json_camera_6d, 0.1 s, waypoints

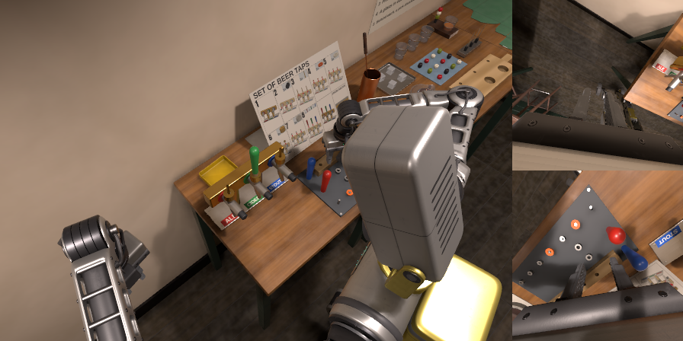R 265 -40 1150, 2 57 82, -98 17 -9, 44. L -248 223 703, 2 57 82, 59 -68 45, 26. Base. Camera 1052, -3 -57 -82
{"right": {"position": [0.265, -0.040, 1.150], "rotation": [0.191, 0.805, -0.562, -0.981, 0.169, -0.092], "gripper": 0.044}, "left": {"position": [-0.248, 0.223, 0.703], "rotation": [-0.809, -0.474, 0.349, 0.588, -0.675, 0.446], "gripper": 0.026}, "base": [0.000, 0.000, 0.000]}

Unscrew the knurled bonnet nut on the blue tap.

{"right": {"position": [0.251, -0.051, 1.140], "rotation": [0.104, 0.818, -0.566, -0.994, 0.097, -0.042], "gripper": 0.044}, "left": {"position": [-0.247, 0.222, 0.703], "rotation": [-0.809, -0.472, 0.350, 0.587, -0.676, 0.445], "gripper": 0.026}, "base": [0.000, 0.000, 0.000]}
